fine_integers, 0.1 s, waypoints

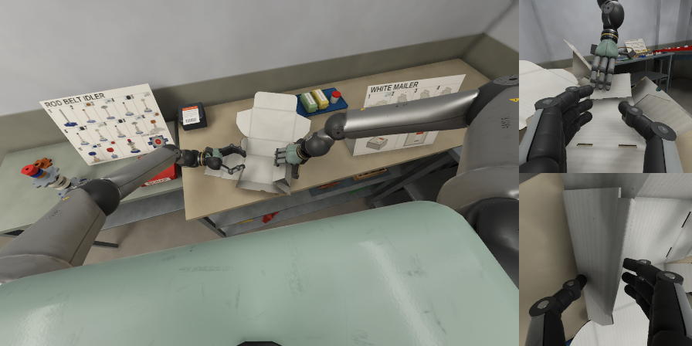R 490 -199 50, 35 23 -91, 21 93 31, 52, tips 0 -37 145, 23 32 145, 0 32 146, -23 36 147. L 513 -11 79, -21 -98 -1, -95 20 -22, 37, tips 0 28 145, 23 -26 146, 0 -27 146, -23 -27 147. Base. Head -11 62. Camera 118 -13 695, 46 -9 -88, -18 -98 0
49028,-19888,4982,3694,27653,4000,5162,0,-3733,14517,2303,3226,14501,0,3199,14597,-2303,3598,14653,51349,-1131,7868,9278,-14459,12142,3737,0,2839,14462,2303,-2646,14634,0,-2668,14642,-2303,-2703,14669,0,0,0,-1855,10805

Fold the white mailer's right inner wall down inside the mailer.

48759,-19909,3995,3221,29440,465,5438,0,-3745,14520,2303,2151,14434,0,3498,14690,-2303,3596,14656,51333,-1067,7851,9240,-14414,12132,3868,0,2903,14451,2303,-2680,14642,0,-2702,14650,-2303,-2682,14663,-2,10,6,-1937,10741
